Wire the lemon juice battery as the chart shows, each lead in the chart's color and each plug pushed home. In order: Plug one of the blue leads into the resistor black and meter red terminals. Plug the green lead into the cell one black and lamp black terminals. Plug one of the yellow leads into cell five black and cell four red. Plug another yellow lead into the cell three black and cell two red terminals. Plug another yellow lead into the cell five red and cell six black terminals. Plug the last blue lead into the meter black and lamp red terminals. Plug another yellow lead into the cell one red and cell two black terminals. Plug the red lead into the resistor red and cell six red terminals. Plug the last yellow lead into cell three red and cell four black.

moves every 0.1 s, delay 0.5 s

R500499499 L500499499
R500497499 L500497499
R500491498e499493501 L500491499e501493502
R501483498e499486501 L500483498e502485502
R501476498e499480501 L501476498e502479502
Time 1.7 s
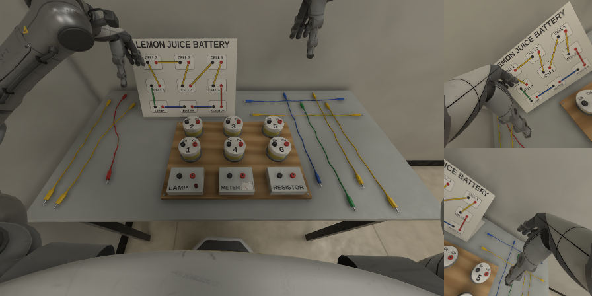C554 R553545372500600500504500600104t509490633i525612635m507613635r489613631e623530310 L430566374500600500496500400103t509510633i525388635m506387635r489387631e367561303

R500475498e498478502 L501474498e502478502
R500475499e498478502 L500474499e502477502
R500476499e499478501 L500476499e502478502
R500477499e499479501 L500477499e501479502
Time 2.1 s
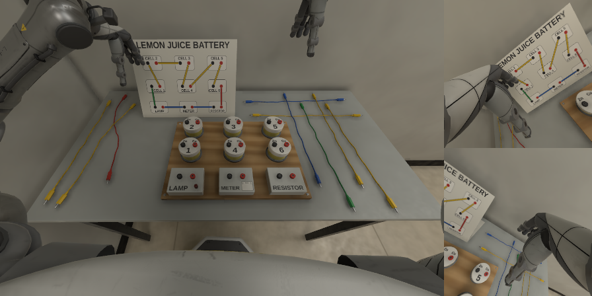C554 R553544372500600500504500600104t509490633i525612635m507613635r489613631e622530310 L430565374500600500496500400103t509510633i525388635m506387635r489387631e367561303

R501480499e499481501 L500480499e501481501
R501479499e499481501 L500479499e501481501
R500480498e499482501 L501480498e502482501
R500484498e500484501 L501483498e501483500
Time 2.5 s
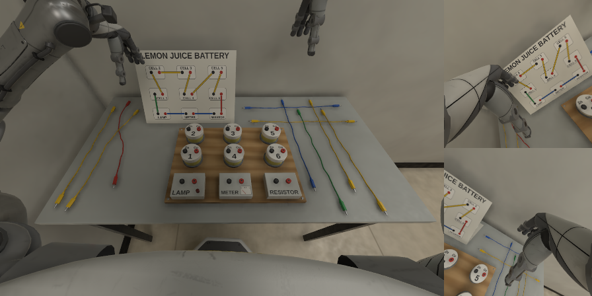C554 R553543372500600500504500600104t509490633i525612635m507613635r489613631e622530310 L430564374500600500496500400103t509510633i525388635m506387635r489387631e367561304

R500491499e500489501 L500490499e501489500
L500497499
hold
hold
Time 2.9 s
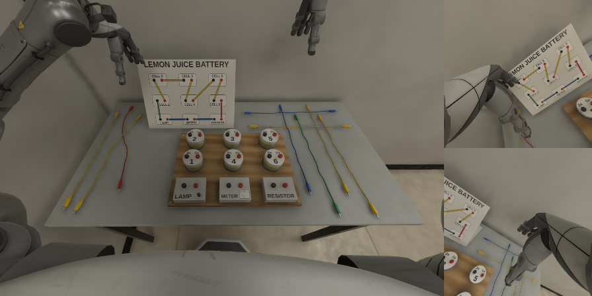C554 R553543372500600500504500600104t509490633i525612635m507613635r489613631e622530310 L430564374500600500496500400103t509510633i525388635m506387635r489387631e367561303

R501498498
hold
Li499500500m500502500
Li497500500m499521498r499511501
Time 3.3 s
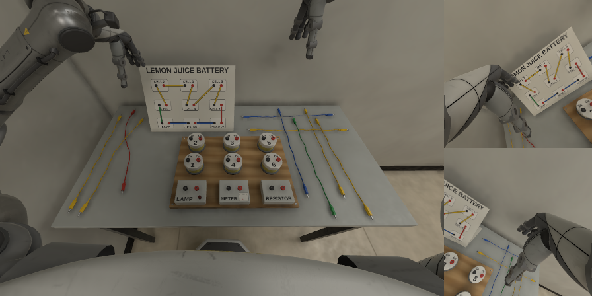C554 R553546372500600500504500600104t509490633i525612635m507613635r489613631e623530310 L430567374500600500496500400103t509510633i525388635m506387635r489387631e367561303

Li494500500m498547484r499545493
Li493500500m500558458r500563468
Lm501541454r501553444
Li497500500m502517467r502524450
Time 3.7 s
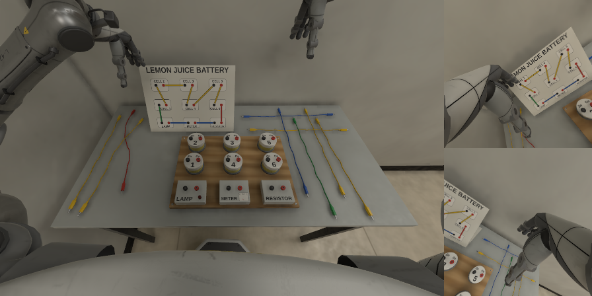C554 R553545372500600500504500600104t509490633i525612635m507613635r489613631e623530310 L430566373500600500496500400103t509510633i525388635m506387635r489387631e367561303

Lr501505473
Lm500501493r500500492
Lm500500495r500500497
Ri499500500m500498500
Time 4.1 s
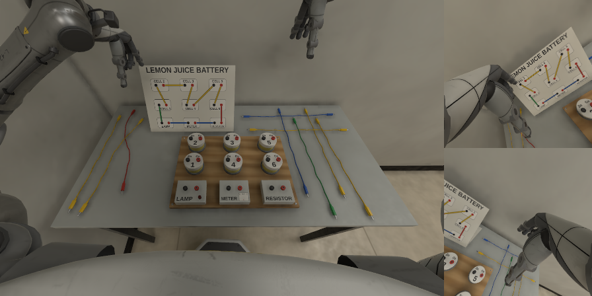C554 R553545372500600500504500600104t509490633i525612635m507613635r489613631e623530310 L430566373500600500496500400078t509510633i518388634m505445606r487444612e367561303

Ri497500500m499479498r500489501 Lm500500499
Ri494500500m498453484r499455493
Ri493500500m500442458r499437468
Rm501459454r500447443
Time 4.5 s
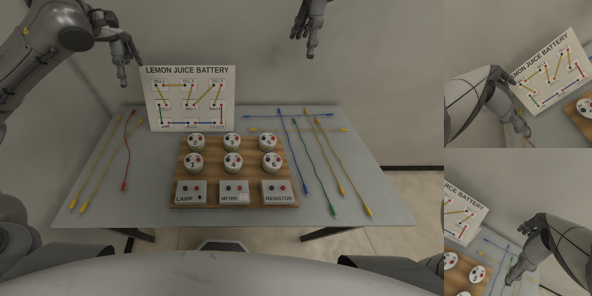C554 R553545372500600500504500600104t509490633i525612635m507613635r489613631e623530310 L430566373500600500496500400073t509510633i516388634m506453582r489457572e367561303

Rm502483467r501476450
Rr501495477
Rm500499493r501499493
Rr500500497
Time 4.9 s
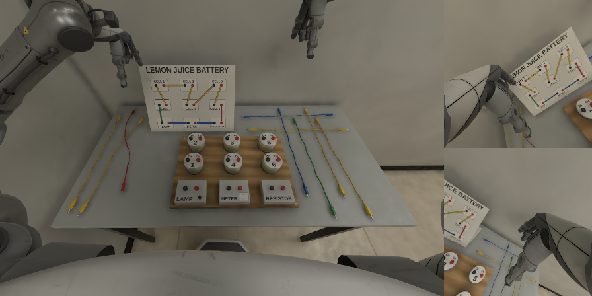C554 R553545372500600500504500600088t509490633i520612635m505576626r488582629e623530310 L430566373500600500496500400073t509510633i516388634m506453580r489457571e367561303

Rm500500497
Rr500501498
L501498500501500500500
L501498503503501499500
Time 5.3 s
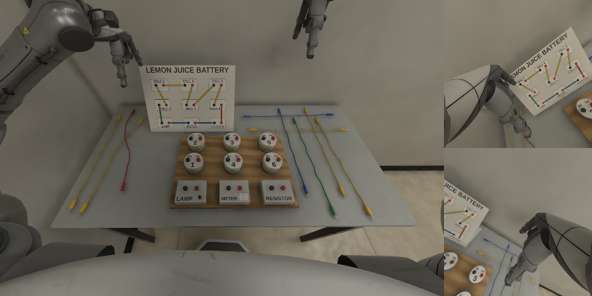C554 R553545372500600500504500600073t509490633i517611635m507547585r489543575e623530310 L430566373500600500496500400073t509510633i516388634m506453580r489457571e367561303

L501497507506502499500e498500497
L501496511509502499500e496498495
L502494513511503499500e495498494
L502493515513505499500e493497492
L503491517516507499500e492497490
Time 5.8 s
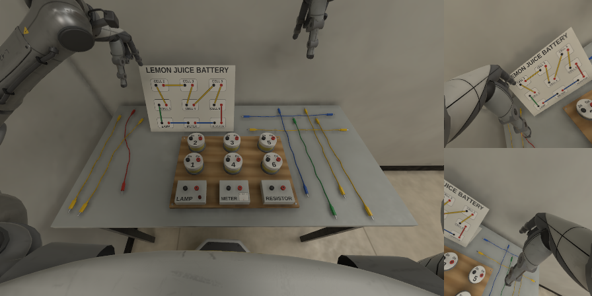C554 R553545372500600500504500600073t509490633i517610635m507547581r489544571e623530310 L431566374500600500496500400073t509510633i516388634m506453580r489457571e367561303

L503489517519508500500e491497488
L505487516521510501500e492498488
L507487513522513503500e491497486
L510485509523516504500e490496484
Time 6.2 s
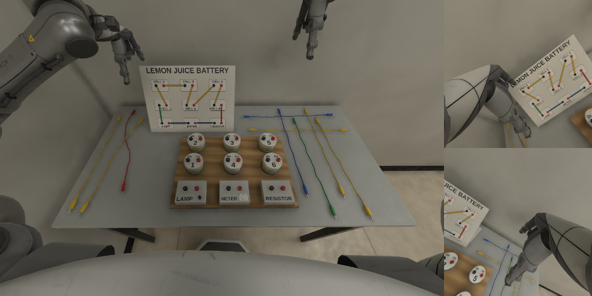C554 R553546372500600500504500600073t509490633i517610635m507547581r489544571e623530310 L431565379502599512493512401073t509510633i516388634m506453580r489457571e365560301

L518476507525519504500e493496489
L525466504527522503500e497497495
L530462499528524504500e499498498
L533464490528526506500e499499498
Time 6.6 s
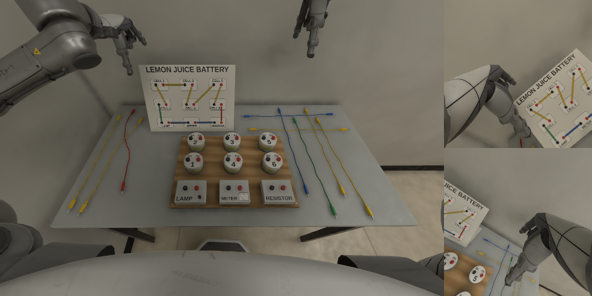C554 R553545372500600500504500600073t509490633i517610635m507547581r489544571e623530310 L433560388504593536481536409074t509510633i516388634m506453580r489457571e361558296

L533469481528527508500e499499498
L533477473527529510500e499500498
L532485466526530512500e499498498
L529495460524531513500e499496498
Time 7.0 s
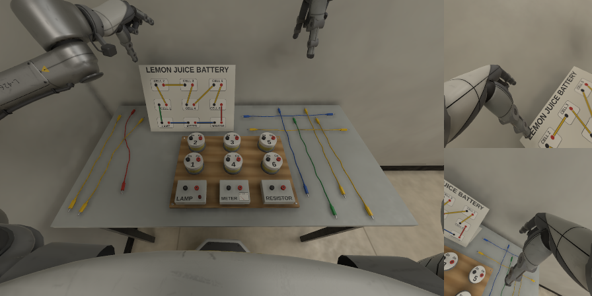C554 R553545372500600500504500600073t509490633i517610635m507547581r489544571e623530310 L440549393512575565457563435074t509510633i516388634m506453580r489457571e358555291

L526506455522531515500e499496498
L520516453520531516500e499497498
L514523451518531517500e500497500
L507530451515530518500e500498501
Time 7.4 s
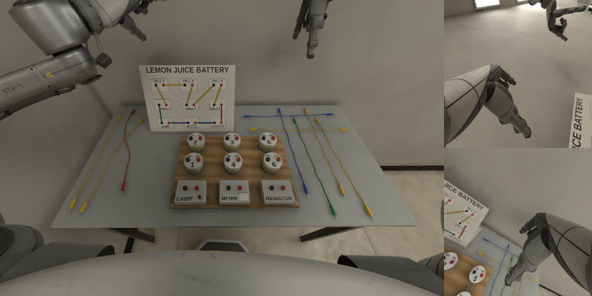C554 R553545372500600500504500600073t509490633i517610635m507547581r489544571e623530310 L455536387534548581432572485074t509510633i516388634m506453580r489457571e356553289

L501534454512529518500
L494536457510528518500
L488536460508526517500e500495501
L484535463505524516500e500498503
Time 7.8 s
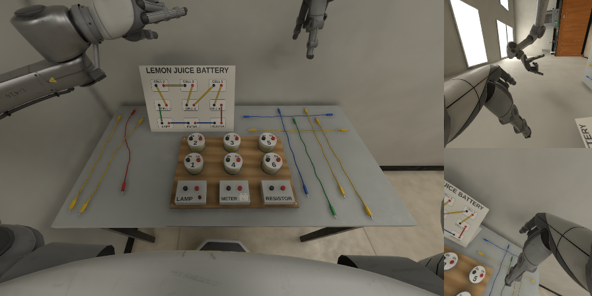C554 R553545372500600500504500600073t509490633i517610635m507547581r489544571e623530310 L466537369560532574424552539074t509510633i516388634m506453580r489457571e355552286

L482531468503521516500e502498503
L481527473503518515500e501497503
L481524477502516513500e501500504
L483519481500513510500e501500503
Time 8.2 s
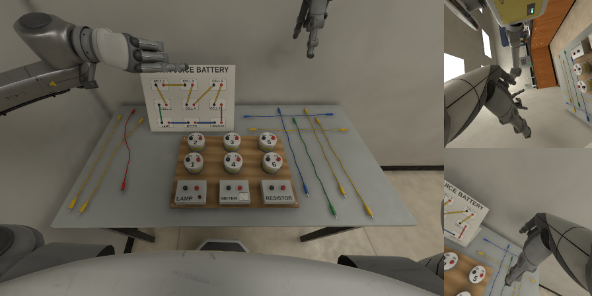C554 R553545372500600500504500600073t509490633i517610635m507547581r489544571e623530310 L468551349577537552439522576074t509510633i516388634m506453580r489457571e354550284

L486514486500510508500e501501504
L490509490500508506500e502500505
L494505493499505504500e502501505
hold
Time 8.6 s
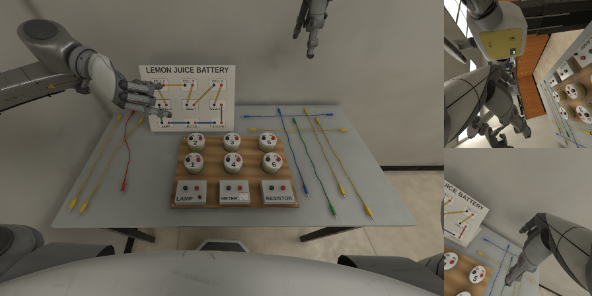C554 R553545372500600500504500600073t509490633i517610635m507547581r489544571e623530310 L460565334580551531462504592074t509510633i516388634m506453580r489457571e354548283

L500499498500500501500
hold
L501499499
hold
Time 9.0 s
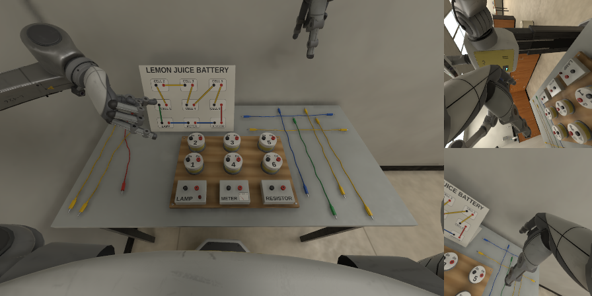C554 R553545372500600500504500600073t509490633i517610635m507547581r489544571e623530310 L454573328578560519476500597074t509510633i516388634m506453580r489457571e353548283

hold
L501499498
hold
hold
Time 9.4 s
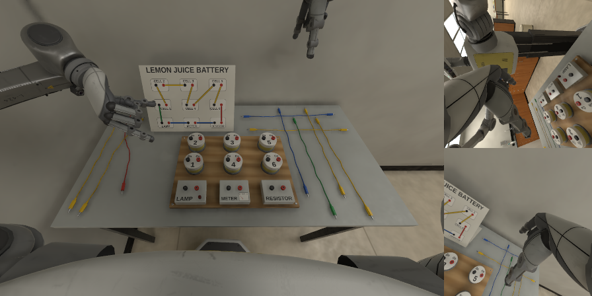C554 R553545372500600500504500600073t509490633i517610635m507547581r489544571e623530310 L453573327577561517478500597074t509510633i516388634m506453580r489457571e353547283

L501499498
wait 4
R500501498500501501500
R499504495498503504500
R499508492496506508500e503505498
R499512490494509511500e507507495
R498515486491513515500e508508494
